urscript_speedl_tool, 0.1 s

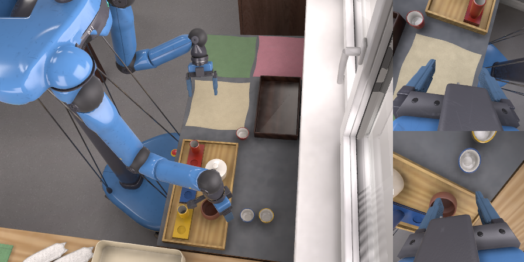R -106 1382 530, 10 99 -2, 49 -7 -87, 70. L -171 1354 1027, -2 82 -58, -100 0 4, 94. Base. Camera 1479, -12 84 52, 99 14 0

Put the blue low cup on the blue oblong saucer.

speedl(in_tool([0.132, 0.085, 0.062, 0.18, -0.12, 0.20]), a=5) # right
rq_move(65) # right
speedl(in_tool([0.000, 0.000, 0.000, 0.00, 0.00, 0.00]), a=5) # left
rq_move(0) # left
set_base([0.000, 0.000, 0.00])
